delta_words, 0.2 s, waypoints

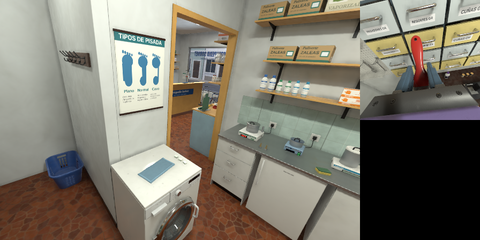R 2477 51 -762, 63 41 -66, -72 -1 -69, 36. Base. Camera 857, 3 36 93, 100 -7 0

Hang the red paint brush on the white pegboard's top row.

R away 1 close 35 B505564500
